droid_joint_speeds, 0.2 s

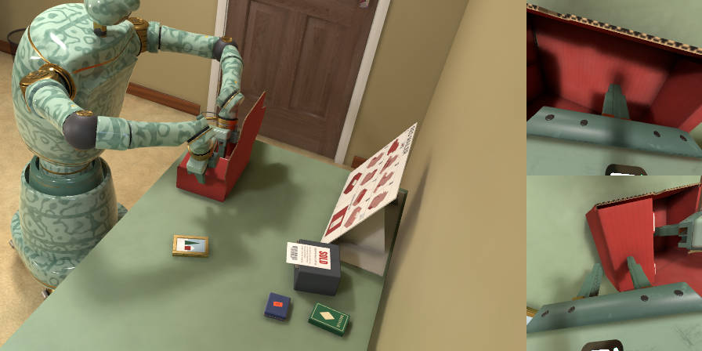R joints 124 39 -110 91 142 -73 60, 591 -130 851, -2 44 -90, -4 90 44, 45. L joints 108 25 -97 94 113 -80 94, 575 38 778, 7 -26 -96, -4 96 -27, 0. Torso joints 145. Base. Camera 1064 -1344 1830, -19 78 -59, 93 34 15

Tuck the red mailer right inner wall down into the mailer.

[0.04, -0.24, -0.10, -0.03, -0.15, 0.00, 0.24, 0.58, 0.00, 0.00, 0.00, 0.00, 0.00, 0.00, 0.00, 1.00, 0.000, 0.000, 0.000, 0.00]
